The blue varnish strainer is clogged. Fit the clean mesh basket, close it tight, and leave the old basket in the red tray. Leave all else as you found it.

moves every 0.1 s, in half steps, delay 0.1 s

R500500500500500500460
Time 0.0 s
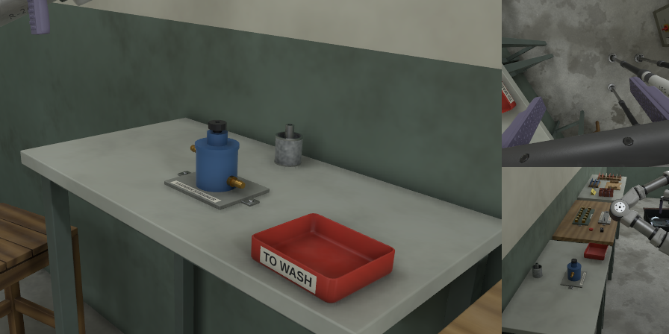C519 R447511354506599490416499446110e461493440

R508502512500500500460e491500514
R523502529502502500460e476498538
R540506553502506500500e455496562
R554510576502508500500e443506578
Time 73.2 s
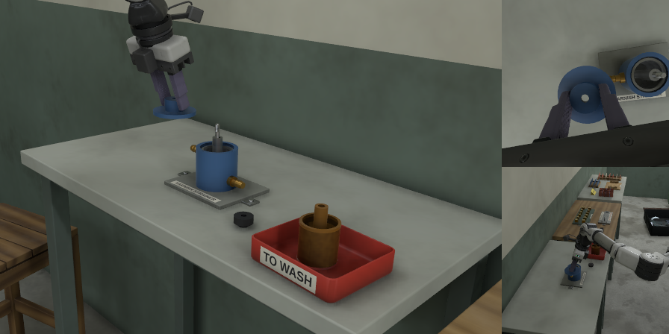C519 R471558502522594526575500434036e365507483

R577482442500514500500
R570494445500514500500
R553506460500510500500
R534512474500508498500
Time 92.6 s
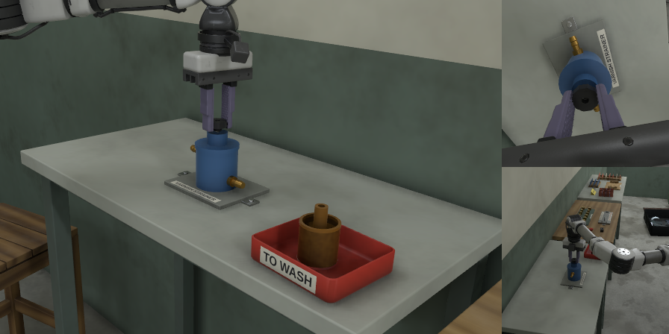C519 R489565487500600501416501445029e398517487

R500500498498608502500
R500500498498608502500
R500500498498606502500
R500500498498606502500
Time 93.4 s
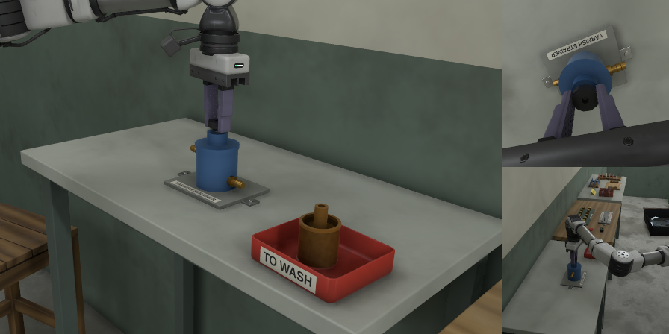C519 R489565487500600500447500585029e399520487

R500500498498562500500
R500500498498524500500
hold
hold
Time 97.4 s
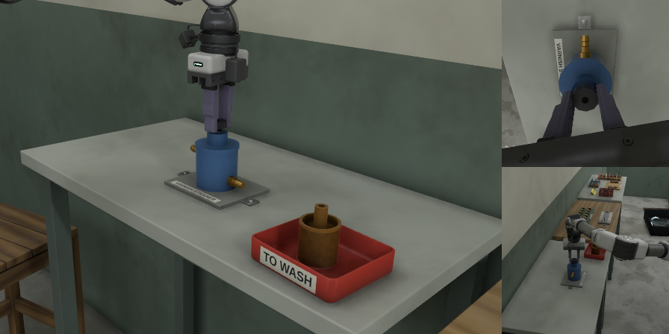C519 R489565487500600500556500583029e398502484

R500500500498604500500e503526507
R500500500498608500500
R500500500500606500500
R500500500500606500500
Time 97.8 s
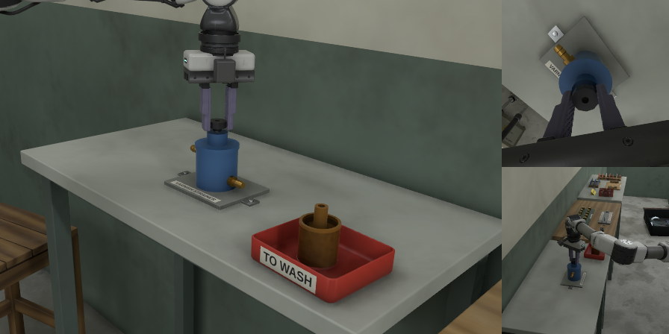C519 R489565487500600499598500522029e398507485

R500500500500608500500
R500500500498608500500
R500500500498606500500
R500500500498606500500
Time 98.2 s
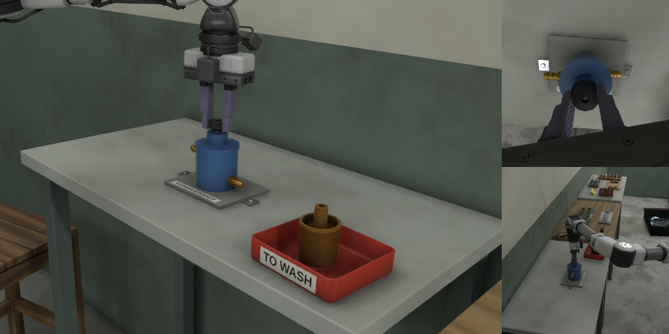C519 R489565487500600500584500445029e398510486

R502500500498606500500
R502500500498606500500
R502500498496606499500
R502500498496608499500e499524504
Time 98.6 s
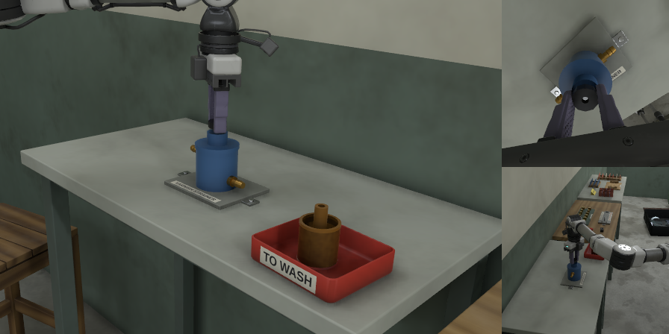C519 R489565487500600501520501402029e398513487

R502500498496608499500
R502500498496606499500
R502500498496606499500
R500500498498608500500
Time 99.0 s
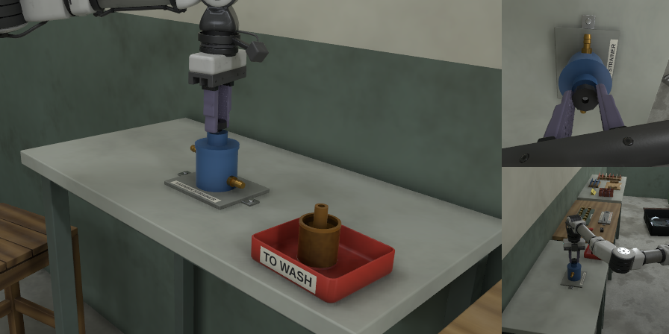C519 R489565487500600501444501417029e399516487

R500500498498608500500
R500500498498606502500
R500500498498606502500
R500500498498606502500
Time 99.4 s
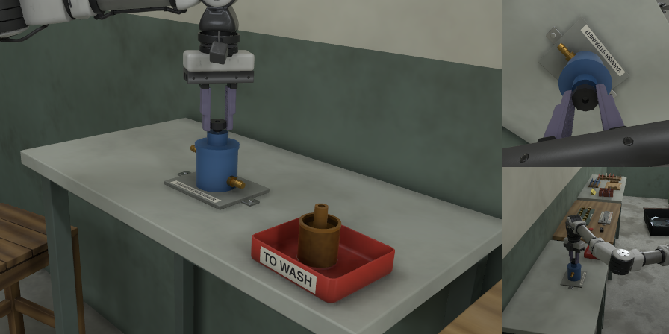C519 R489565487500600501402501482029e399518487

R500500498498608502500
R500500498498608502500
R500502498498606502500
R500502498498606500500e504516501
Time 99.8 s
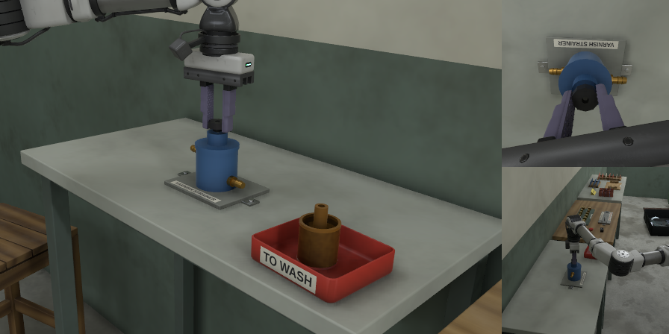C519 R489565487500600500418500558029e399519487

R500502498498608500500
R500502498498600500500
R500500498498562500500
R500500498498522500500
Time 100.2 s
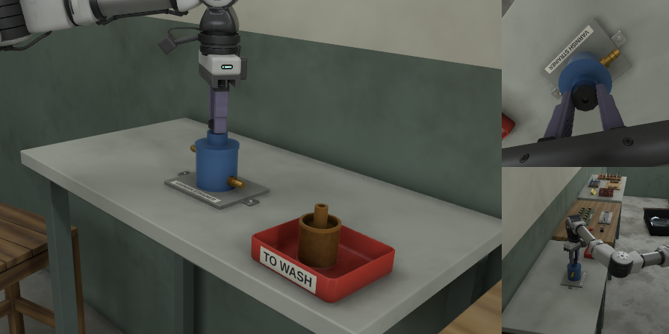C519 R489565487500600501478500598029e399522488

hold
hold
R500500498498494502510
R500500498498486502500
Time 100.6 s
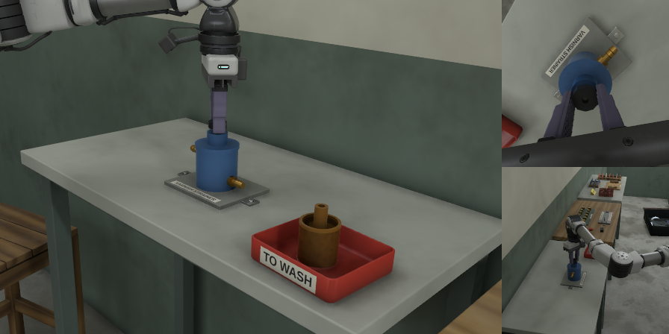C519 R489565487500600500482500598029e399522488

R500500498498484500500
R500500498498476500500
R500500502500444500500
R500500502500410500500
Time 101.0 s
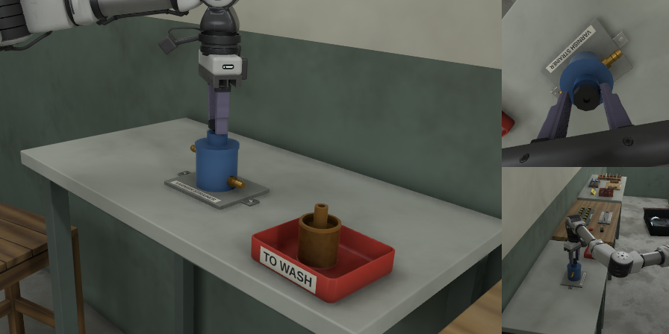C519 R489565487500600500465500594039e399521487

R500500500500394500500
R500500500500390502500
R500500500500390502500
R500500500500390500500
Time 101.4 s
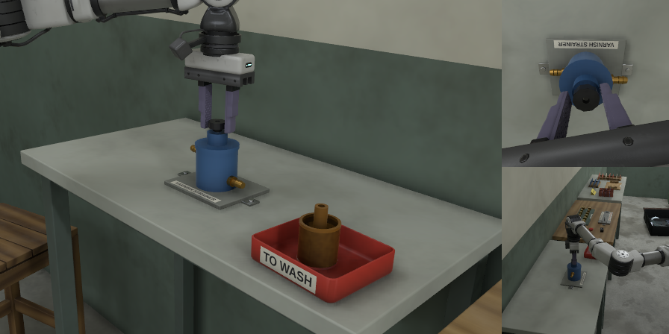C519 R489565487500600500409500542039e399520487

R500500500502390500500e498496500
R498500500502390500500
R500500500500390500500
R500500500500390500500
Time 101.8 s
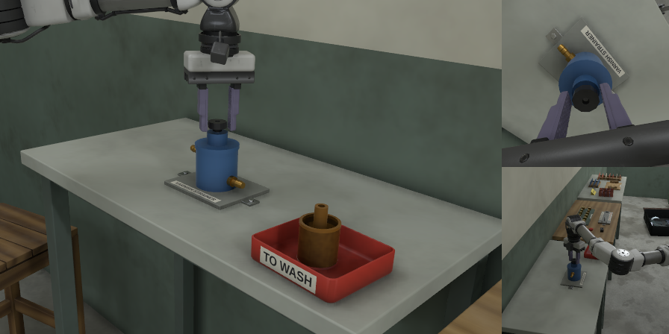C519 R489565487500600500407500462039e399518487

R500500500500390500500
R500500500500390500500
R500500500500390500500
R500500500500390502500
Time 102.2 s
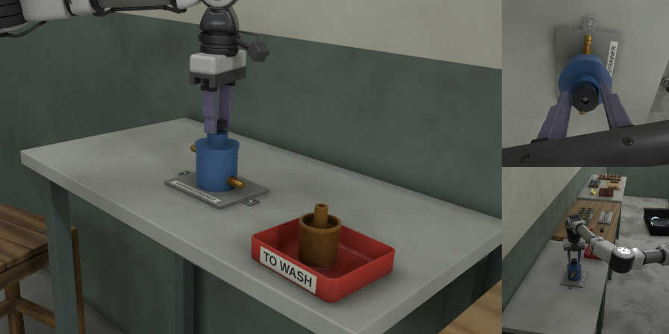C519 R489565487500600500464500407039e398516487

R500500500500390502500e502492498
R500500500502390500500
R500500500502390500500
R500500500502390500500
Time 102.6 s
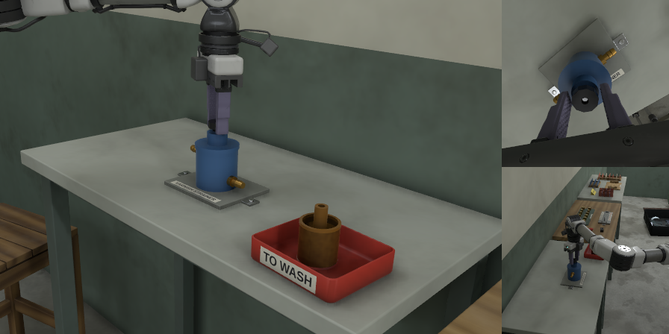C519 R489565487500600500544500410039e398514487

R500500500500390500500
R500500500500390500500
R500500500500390502500e500490498
R500500500500390502500
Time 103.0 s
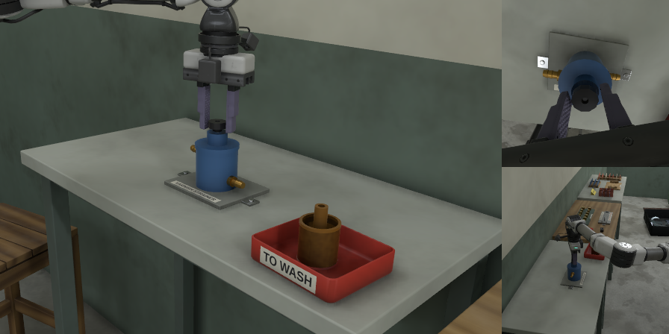C519 R489565487500600500596500471039e398510486

R500500500502392500500
R500498500502392500500
R498498500500390500500
R500500500500396500461
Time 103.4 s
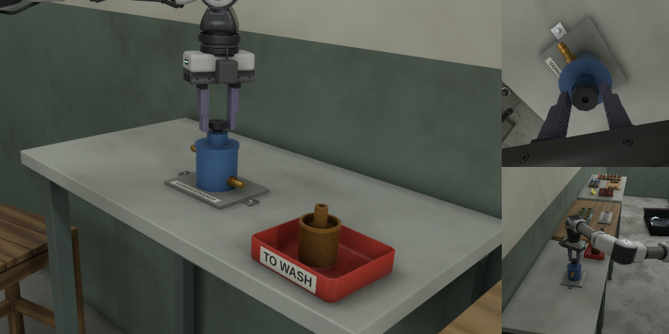C519 R489565487500600500587500550039e398507485

R500500500500428502500
R500500500500464502500
R500500500500482500500
hold
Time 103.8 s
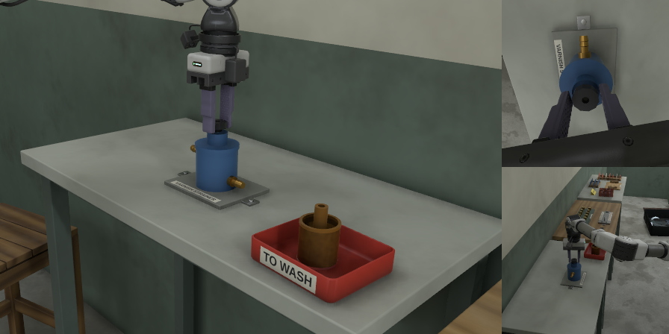C519 R489565487500600500556501583030e398503484

R500500500500536500500
R500500500500580500500
R500500500500602500500e496528507
R500500500498606500500
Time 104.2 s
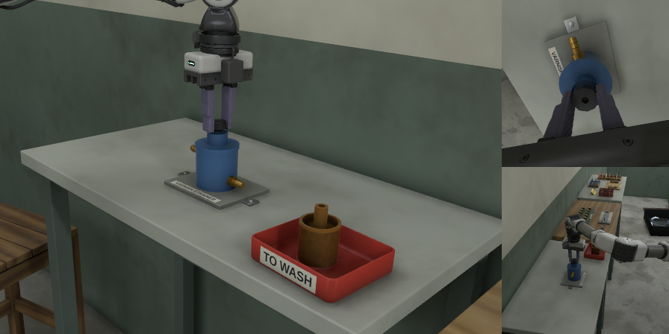C519 R489565487500600500581500558029e398505485

R500500500498608498500
R500500500498608498500
R500500500498606500500
R500500500498606500500
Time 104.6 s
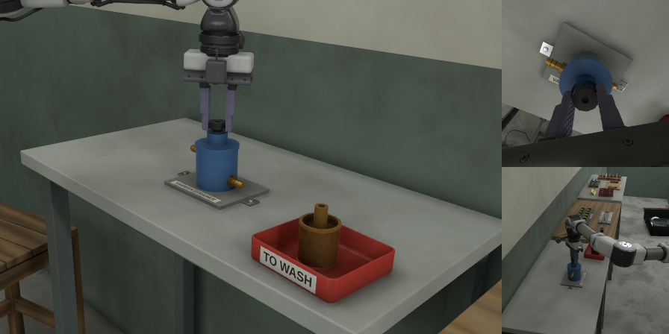C519 R489565487499600500598501482029e398509486

R500500500498606500500
R500500500496606499500
R500500500496608499500
R500500498496608499500
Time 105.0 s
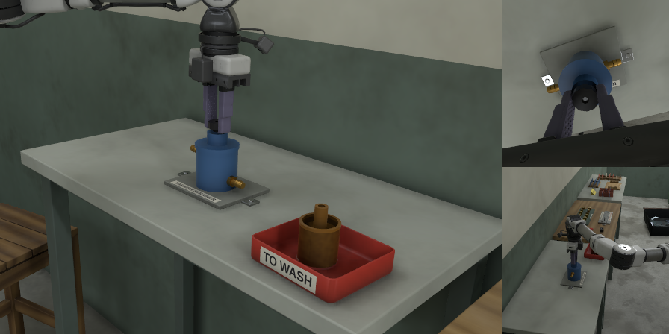C519 R489565487500600501557501418029e398512486

R502500498498606500500
R502500498496606499500
R500500498496606499500
R500500498496608499500
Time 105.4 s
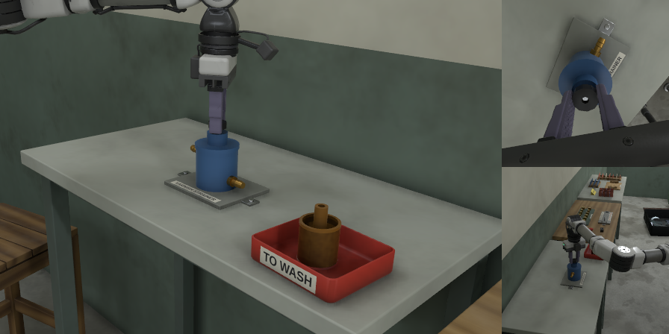C519 R489565487500600501481501402029e399515487

R500500498496608499500
R500500498496606499500
R500500498496606501500e506516501
R500500498498606502500
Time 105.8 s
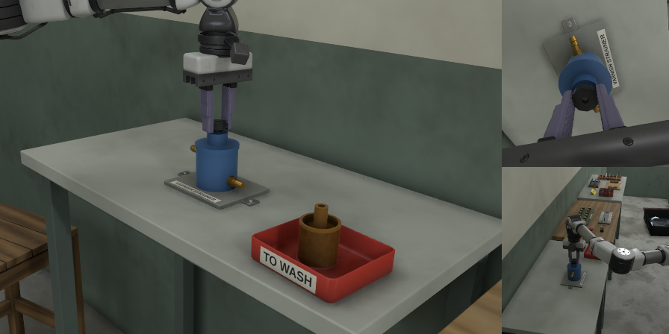C519 R489565487500600501416501445029e398517487

R500500498498608502500
R500500498498608502500
R500500498498606502500
R500500498498606502500
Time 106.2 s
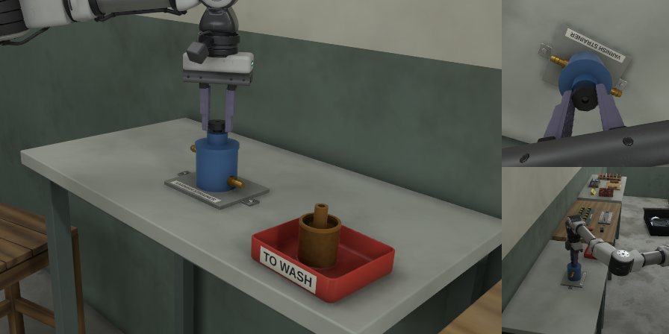C519 R489565487501600501402500521029e399519487

R500500498498608502500
R500502498498608502500
R500502498498606502500
R500502498498598500500
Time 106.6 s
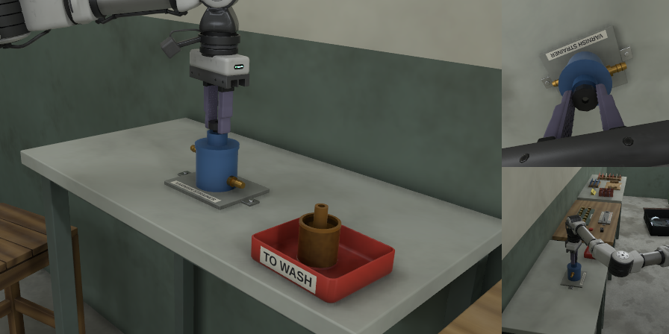C519 R489565487500600500447500585029e399521487

R500500498498562500500
R500500498498524502500
hold
hold
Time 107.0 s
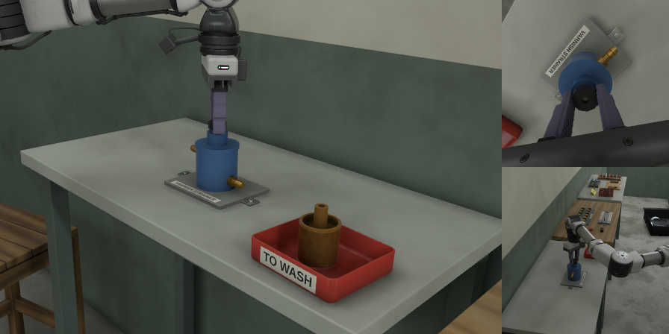C519 R489565487500600500482500598029e399521487

R500500498498500500510
hold
hold
hold
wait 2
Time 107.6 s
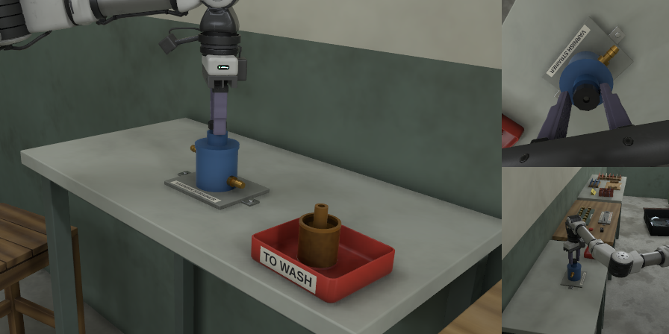C519 R489565487500600500483500599039e399521487

R500500502500492500500
R500500502500456500500e502504500
R500500500502416502500
R500502500502398502500
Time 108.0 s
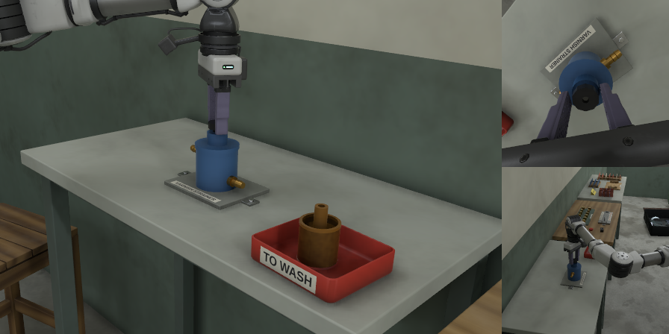C519 R489565487500600499461501592039e399522488

R500500500500396500500
R498500500500394500500
R500500500500394500500
R500500500502396500500
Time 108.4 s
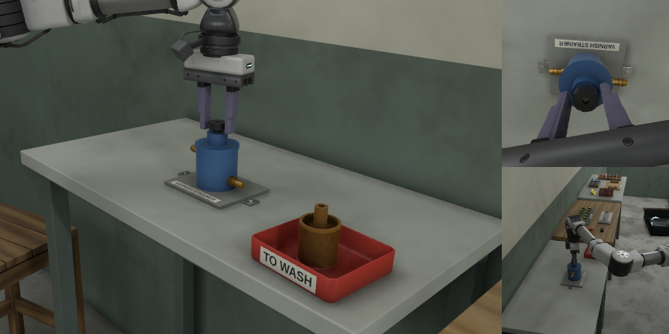C519 R489565487500600500407500538039e399520487

R500500500502396500500
R500498500500394500500
R500500500500394500500e498496500
R500500500500394500500
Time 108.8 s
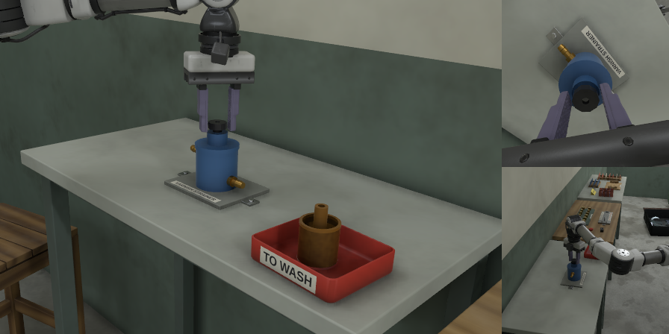C519 R489565487500600500408500461039e399518487

R500500500500396500500
R500500500500396500500
R500500500500394500500
R500500500500394502500
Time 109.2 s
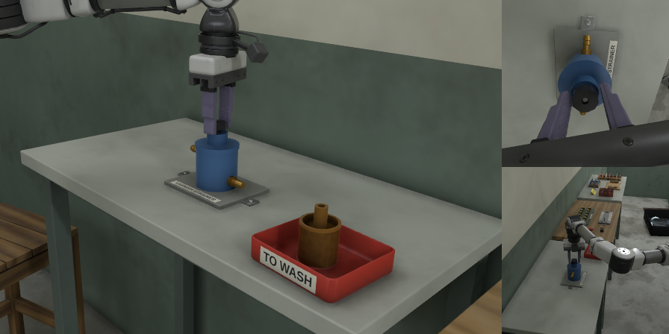C519 R489565487500600500462500408039e398517487

R500500500500394502500e504494499
R500500500502396500500
R500500500502396500500
R500498500502394500500
